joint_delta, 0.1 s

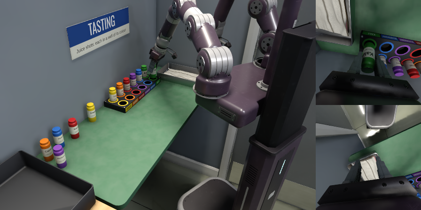R joints -5 34 -12 139 0 18 -5, 361 -164 150, 0 0 -100, -17 98 0, 44. L joints -20 58 6 73 -27 31 66, 604 48 94, 31 14 -94, -41 91 0, 36. Torso joints 751. Base. Camera -466 854 706, 66 -52 -54, -61 -79 2

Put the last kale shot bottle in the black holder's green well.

L499503501498498498503495 B500500500
